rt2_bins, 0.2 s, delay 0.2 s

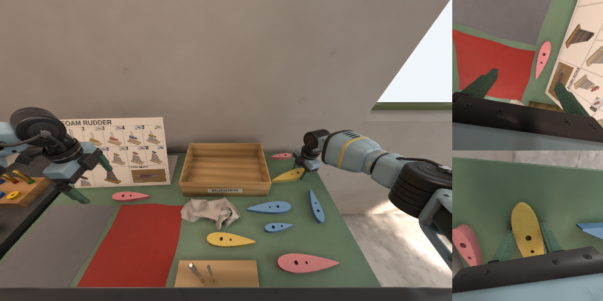R 613 -349 16, 0 0 -100, -96 -30 -1, 47. L 434 402 195, 1 -1 -100, 100 0 1, 110. Base. Head 0 43. Camera 159 0 588, 73 0 -68, 0 -100 0

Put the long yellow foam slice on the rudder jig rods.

0 128 128 145 128 128 128 147 128 128 128 128 128 128 0 128 128 128 128 128
